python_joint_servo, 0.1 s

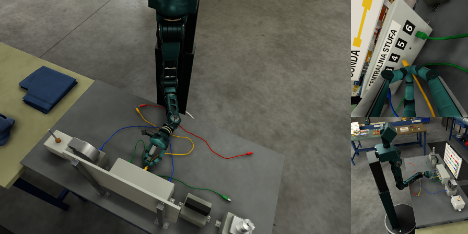R joints -15 -5 101 -106 -35 -80, 563 -8 48, 85 -30 -44, -42 14 -90, 0, tips 0 -5 152, 6 4 152, -6 3 153. Torso joints 656. Base. Camera 927 137 1032, -55 -5 -83, -17 98 5
arm.servo_j([-0.264, -0.089, 1.754, -1.853, -0.606, -1.395])
arm.gripper.move(0.000)
arm.move_thumb(0.000, -0.005, 0.152)
arm.move_index(0.006, 0.004, 0.152)
arm.move_middle(-0.006, 0.003, 0.153)
torso.move(0.656)
base.move(0.000, 0.000, 0.000)

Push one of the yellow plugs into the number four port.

arm.servo_j([-0.244, -0.062, 1.723, -1.865, -0.589, -1.378])
arm.gripper.move(0.046)
arm.move_thumb(0.000, 0.024, 0.131)
arm.move_index(-0.030, -0.017, 0.118)
arm.move_middle(0.031, -0.018, 0.117)
